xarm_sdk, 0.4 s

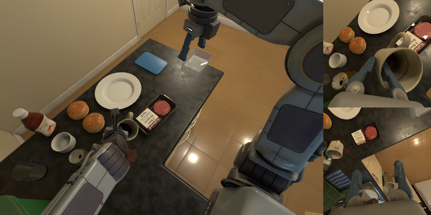R 333 -396 1330, 4 3 -100, -19 -98 -3, 72. L 451 -112 1104, 58 -36 -73, -79 -47 -40, 4. Base. Camera 199 -53 1613, 29 -40 -87, -81 -58 0
right.set_servo_cartesian([333.1, -395.9, 1330.5, -178.1, -1.9, -11.3])
right.set_gripper_position(850)
left.set_servo_cartesian([451.3, -112.4, 1104.0, -151.4, -33.9, -76.2])
left.set_gripper_position(45)
base.move(0.0, 0.0, 0.0)

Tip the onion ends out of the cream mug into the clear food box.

right.set_servo_cartesian([333.2, -396.5, 1330.9, -178.2, -1.9, -11.3])
left.set_servo_cartesian([451.6, -113.2, 1104.8, -151.5, -34.0, -76.1])
left.set_gripper_position(2)
base.move(16.5, -61.3, -0.9)
